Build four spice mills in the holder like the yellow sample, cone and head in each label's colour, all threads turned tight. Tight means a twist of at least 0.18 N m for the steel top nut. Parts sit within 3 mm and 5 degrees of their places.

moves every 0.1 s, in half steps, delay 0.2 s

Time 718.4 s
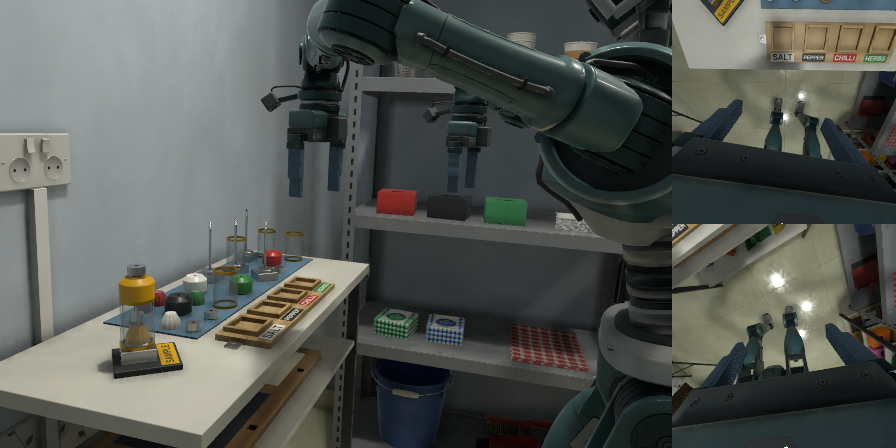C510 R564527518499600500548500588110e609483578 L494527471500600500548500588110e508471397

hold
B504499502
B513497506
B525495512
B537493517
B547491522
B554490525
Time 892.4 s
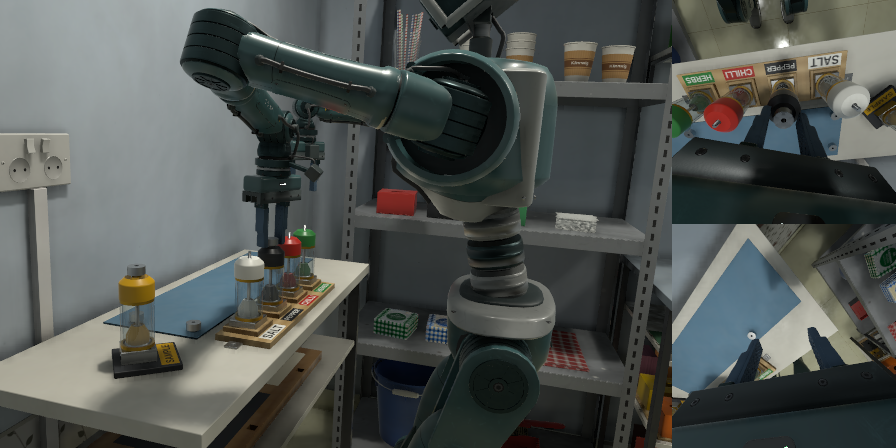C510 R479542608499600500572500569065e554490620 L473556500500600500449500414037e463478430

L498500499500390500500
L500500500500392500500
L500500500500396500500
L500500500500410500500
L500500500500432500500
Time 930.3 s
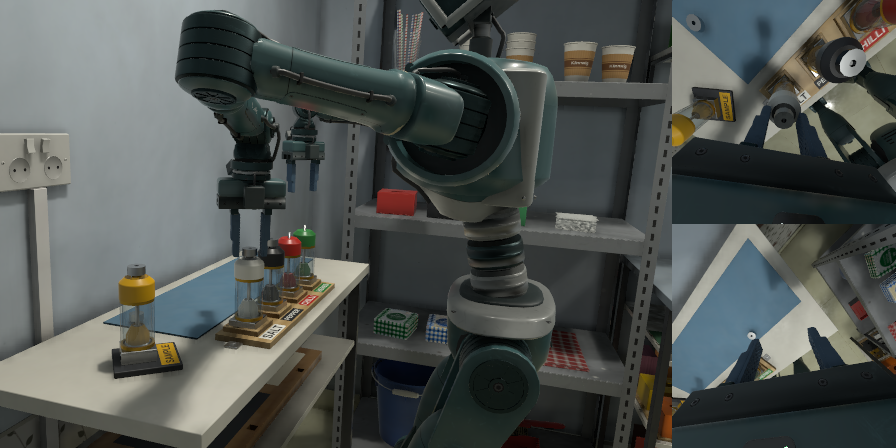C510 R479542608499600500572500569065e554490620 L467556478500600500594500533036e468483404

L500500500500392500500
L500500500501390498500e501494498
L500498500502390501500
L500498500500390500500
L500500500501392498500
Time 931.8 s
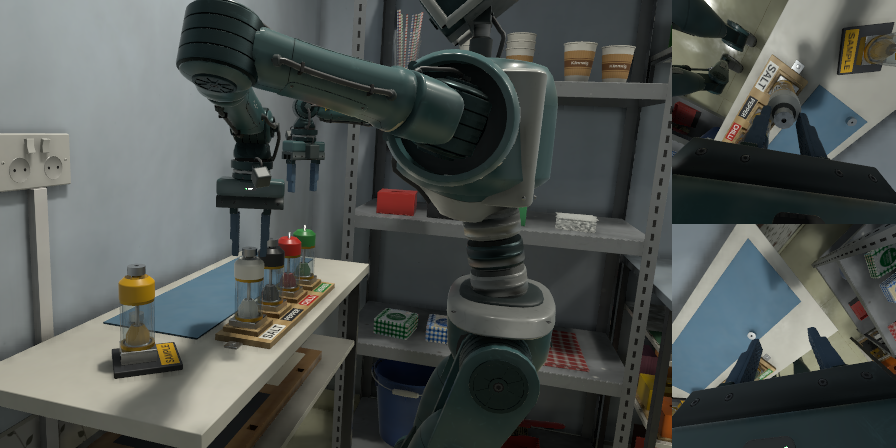C510 R479542608499600500572500569065e554490620 L467556478500600500402500480036e468480405

L500500500500392500500
L500500500500392500500e502490501
L499500502502392501500
L500500500500390500500
L502500501500390500500
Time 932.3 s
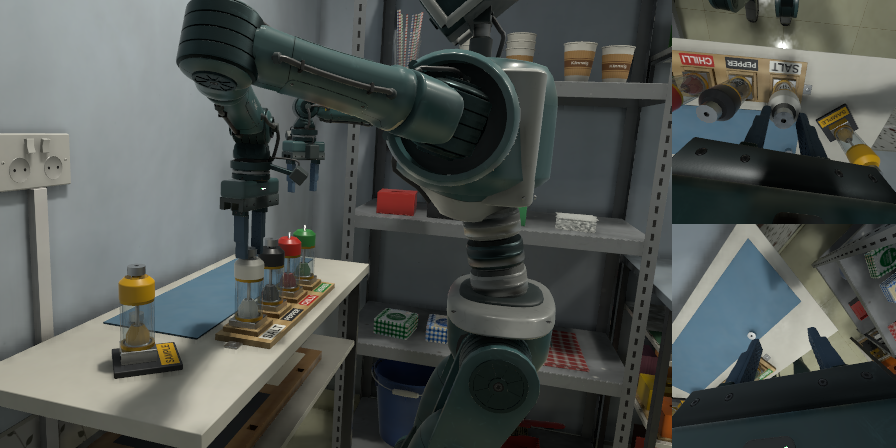C510 R479542608500600500572500569065e554490620 L467556478500600500468500405036e469478406

L500500500500390500500e501490506
L500500500500394500500
L500500500500410500500
L500500500500432500500
L500500500500462500500
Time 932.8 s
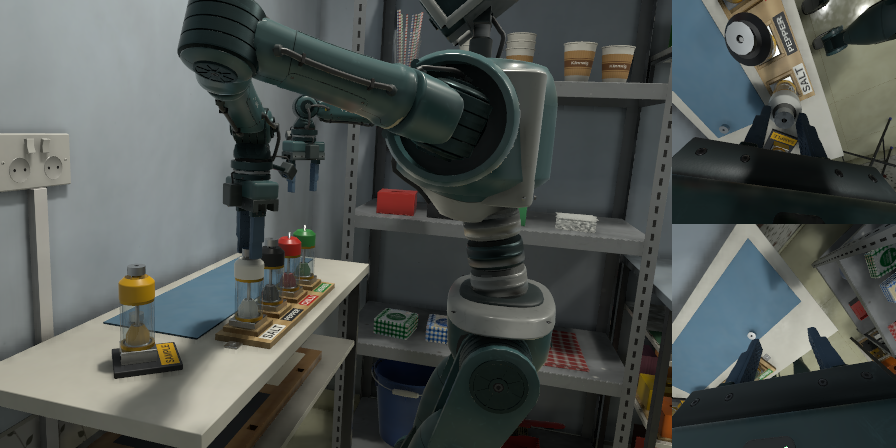C510 R479542608499600500572500569065e554491620 L467556478500600500566500424036e469477406

hold
hold
L500500500500502500464
hold
hold
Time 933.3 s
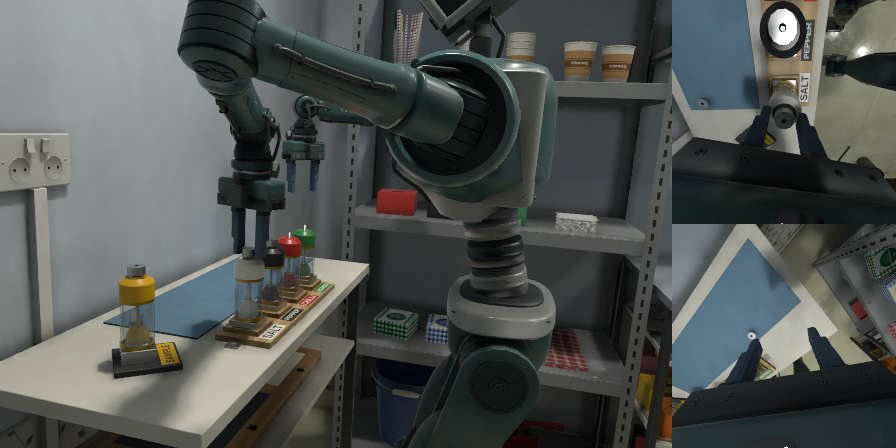C510 R479542608499600500572500569065e554491620 L467556478500600500586500449036e469476407

hold
L500500500500506500500
L500500500500546500500
L500500500500588500500e500502500
L500500500500606500500
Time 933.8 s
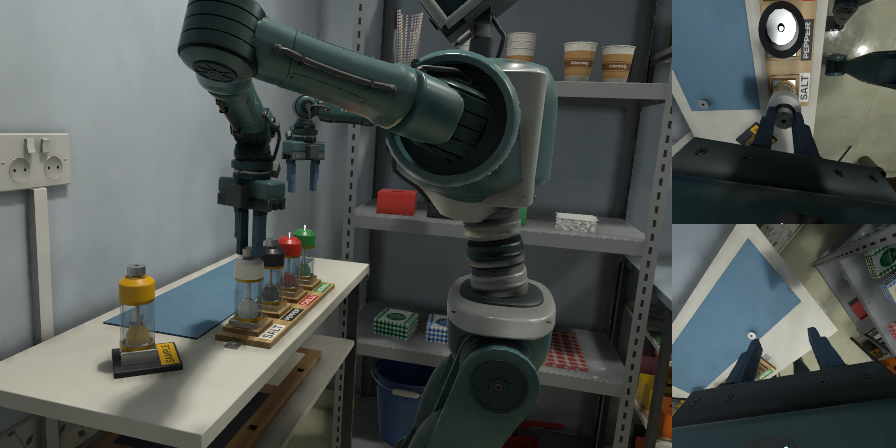C510 R479542608499600500572500569065e554491620 L467556478500600500585500447024e469477407

L500500500500608500500
L500500500500610500500e500504500
L500500500497610500500
L500500500499610502500
L498500499499610502500
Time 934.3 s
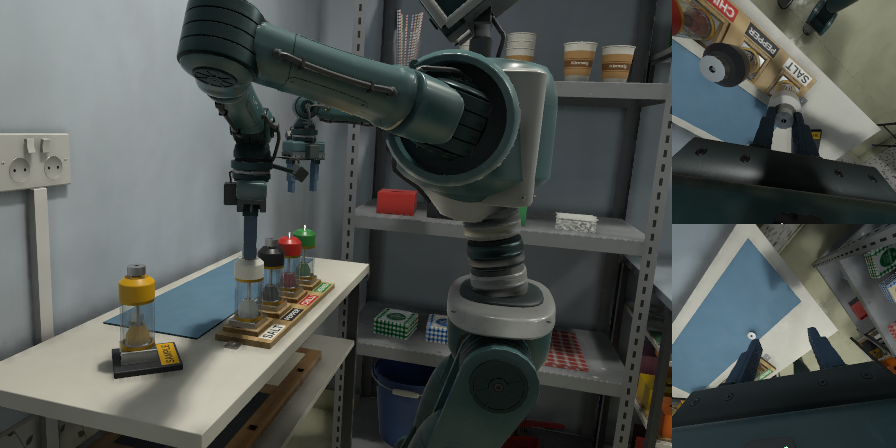C510 R479542608499600500572500569065e554491620 L467556478500600501507501400023e469478406

L498500499499610502500e500502500
L498500499499608502500
L500500500499610502500
L500500500499610502500e499502502
L498500499499610502500
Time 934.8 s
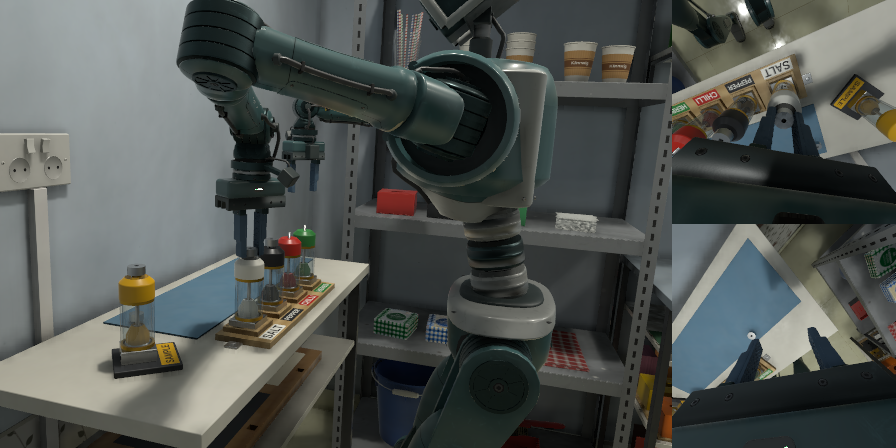C510 R479542608500600500572500569065e554491620 L467556478500600500417501444023e469479405

L498502499499610502500
L497502500499608502500e499502502
L499502502499610502500
L500500500499610502500
L500502500500610500500e500504497
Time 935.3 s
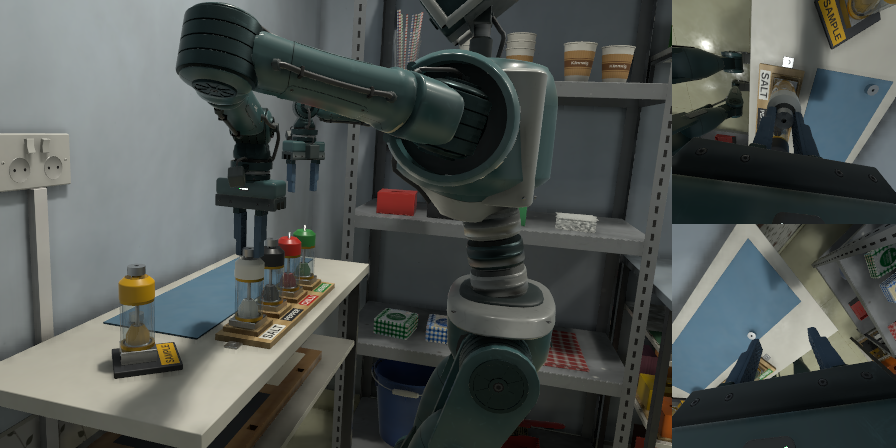C510 R479542608499600500572500569065e554490620 L467556478501600500410501544023e468481405

L500502500500610500500
L500502500500608503500
L500502500500610503500e500500503
L500502500500610500500
L499502502500608500500
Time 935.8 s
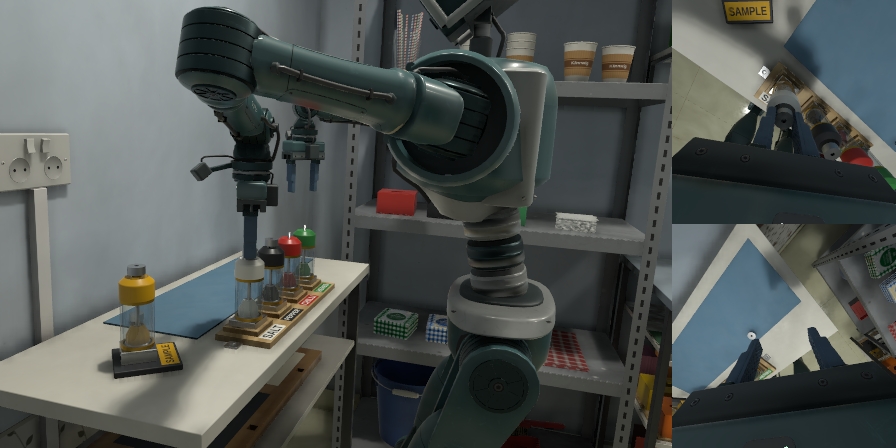C510 R479542608499600500572500569065e554490620 L467556478500600500493500600023e468482405

L500502500500610500500
L500502500500610500500e500500500
L500502500500602500500
L500502500500564500500
hold
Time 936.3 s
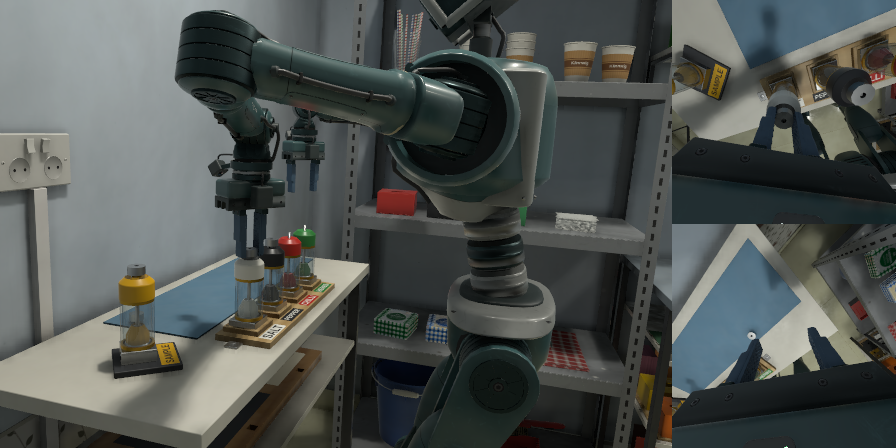C510 R479542608499600500572500569065e554490620 L467556478500600500583500556023e468483405

hold
hold
L500500500500500500513
hold
hold
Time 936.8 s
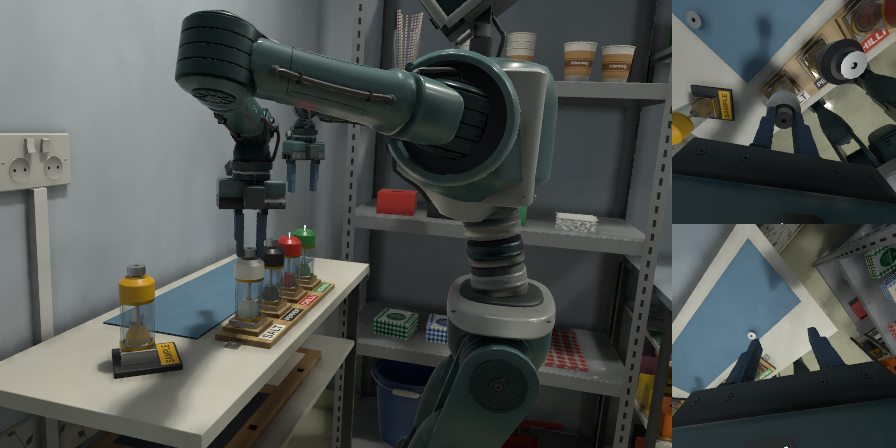C510 R479542608499600500572500569065e554490620 L467557478500600500595500531023e468483405

hold
L498500499502484501500
L498500499502456501500
L500500500500428500500
L502500501500406500500e499492507
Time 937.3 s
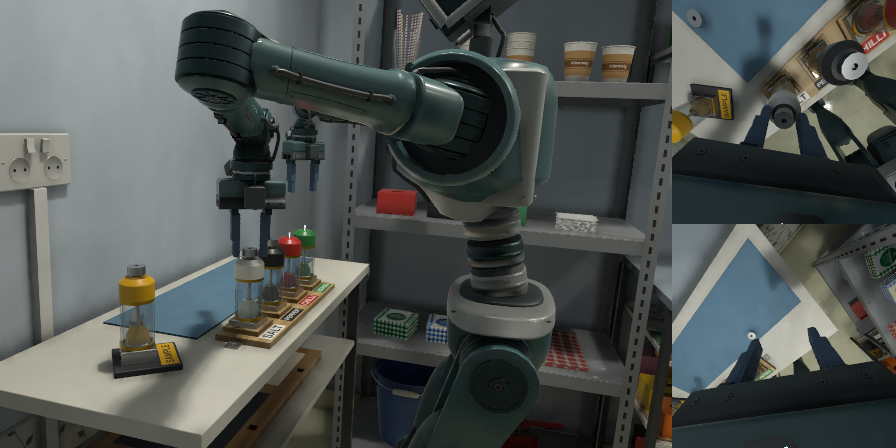C510 R479542608499600500572500569065e554490620 L467557478500600500594500535036e468483404

L502500501500394500500
L500500500500390500500
L500500500501390498500e500496503
L500500500503390500500
L500500500500390500500
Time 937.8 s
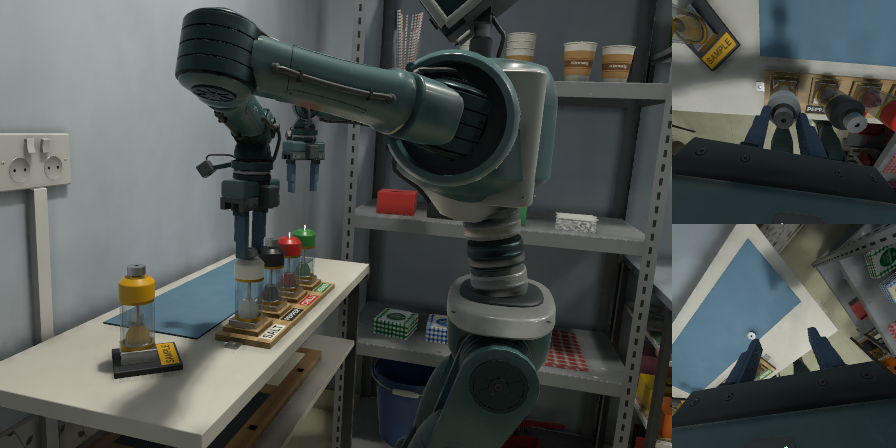C510 R479542608499600500572500569065e554491620 L467557478500600500533500595036e468482405

L500500500500392500500e500494503
L500500500500392500500
L500500500500392500500
L500500500502390501500e500494503
L500500500502390501500
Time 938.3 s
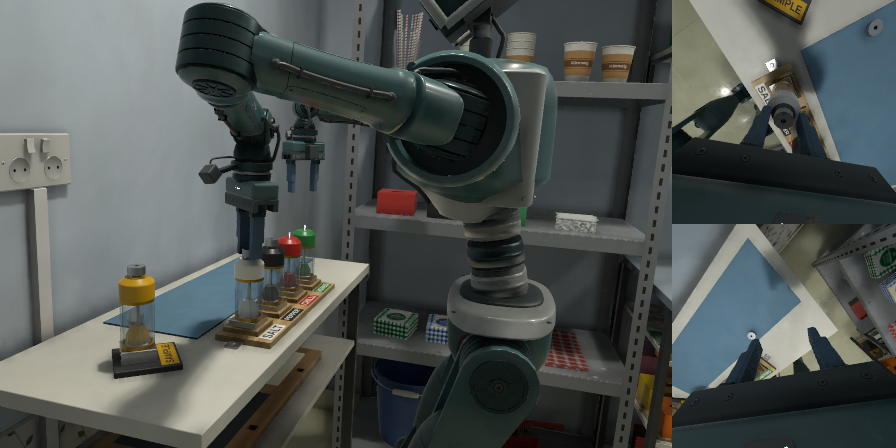C510 R479542608500600500572500569065e554491620 L467557478500600500435500576036e468481405

L500498500501392498500
L500500500501390498500
L500500500500390500500e500492503
L500500500500390500500
L500500500500390500500
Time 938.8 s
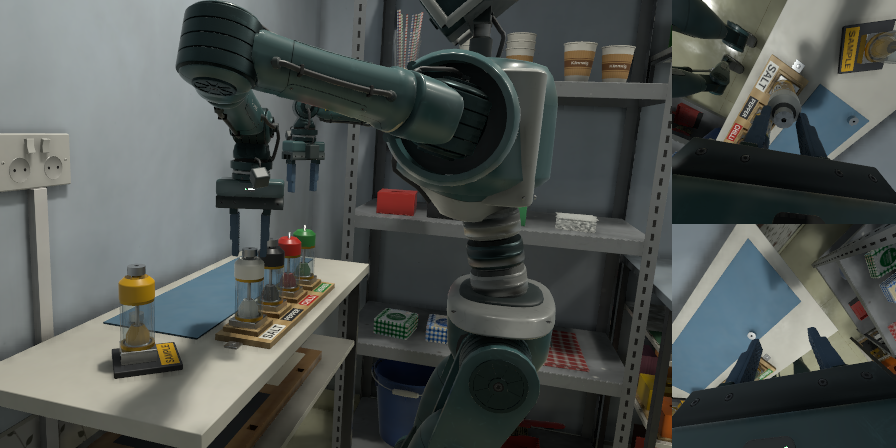C510 R479542608499600500572500569065e554490620 L467556478500600500402500481036e468480405

L500500500502390501500e502494501
L500500500502392501500
L500500500500392500500
L500500500500400500500e500492503
L500500500500416500500
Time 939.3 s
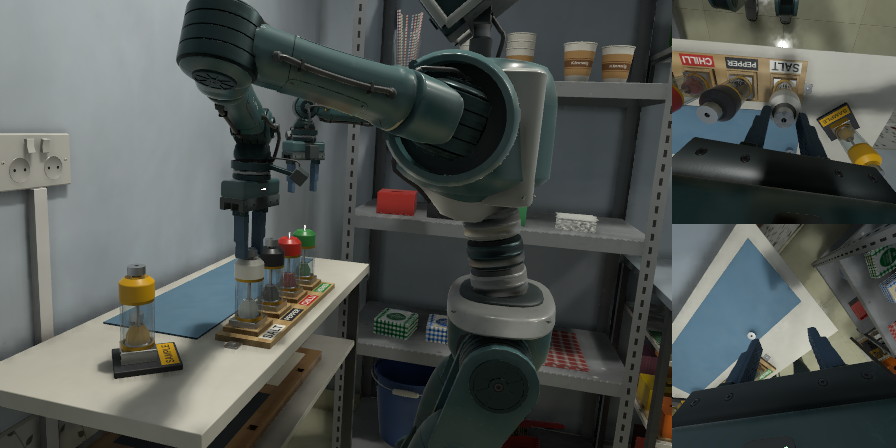C510 R479542608500600500572500569065e554491620 L467556478500600500467500406036e469479406

L500500500500442500500
L500500500500474500500
hold
hold
L500500500500500500464
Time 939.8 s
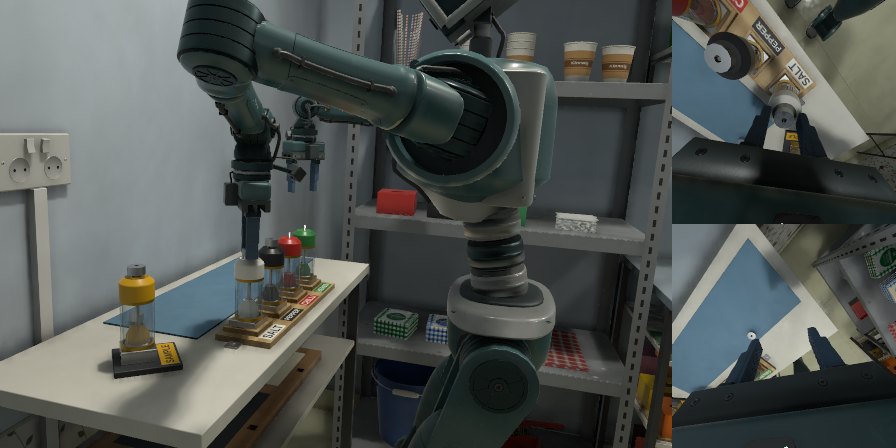C510 R479542608499600500572500569065e554491620 L467556478500600500531500405036e469478406

hold
hold
hold
hold
hold
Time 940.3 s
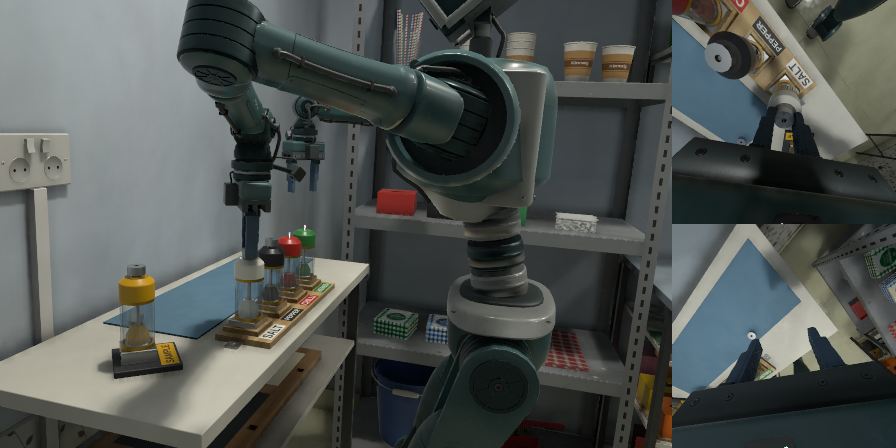C510 R479542608499600500572500569065e554491620 L467556478500600500531500405024e469478406

L500500500500516500500
L500500500500546500500
L500500500500574500500e500500500
L500500500500594500500
L500500500498606499500
L500500500498608499500
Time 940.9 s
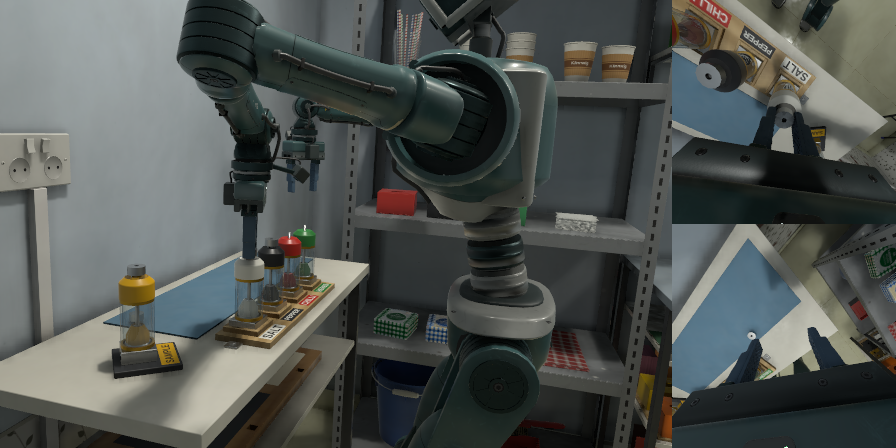C510 R479542608499600500572500569065e554490620 L467556478500600500500500400023e468478406

L500500500500608500500e500502500
L501500498499610502500
L500500500499610502500
L498500499497610500500
L498502499497610500500e499500502
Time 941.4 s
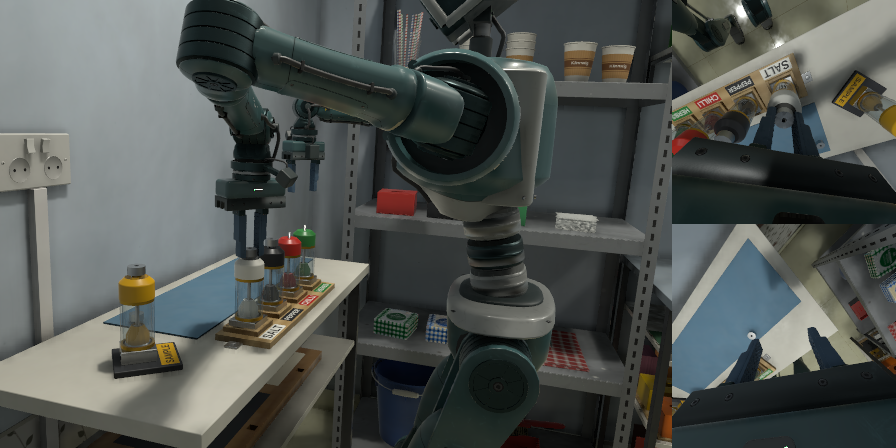C510 R479542608499600500572500569065e554490620 L467557478500600501414500448023e468479405

L498500499499608502500
L498500499499608502500
L498500499499610502500e500502500
L498502499499610502500
L500502500499610502500
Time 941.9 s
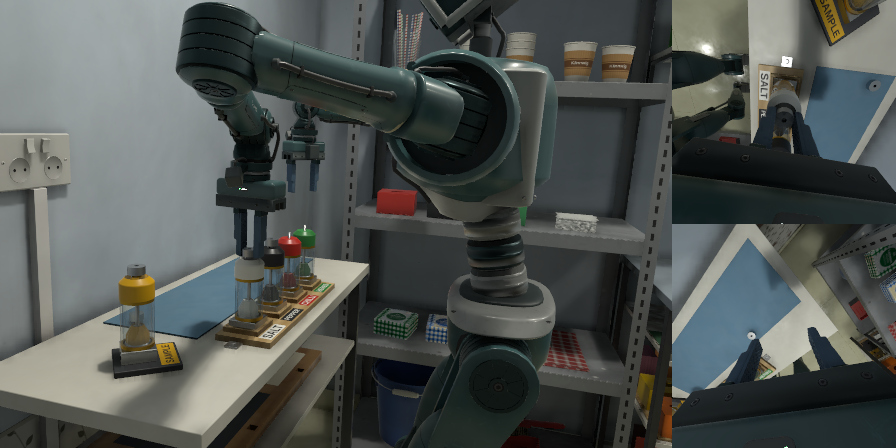C510 R479542608499600500572500569065e554490620 L467557478501600500412501548023e468481405

L498502499499610502500e500500497
L498502499499610502500
L500502500499608502500
L498502499499610502500e500500500
L498502499500610500500
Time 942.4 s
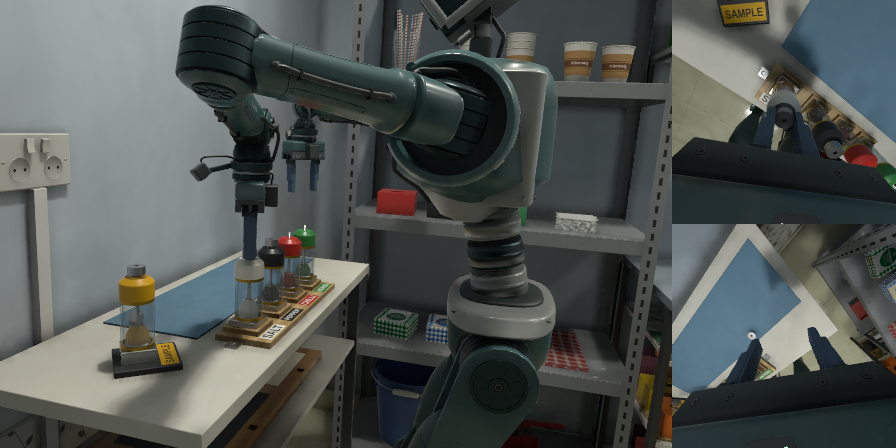C510 R479542608499600500572500569065e554491620 L467557478500600500498500600023e468482405

L500502500499610502500
L500502500499602502500
L500502500500586500500e500498500
L500502500500560500500
L500500500499530502500
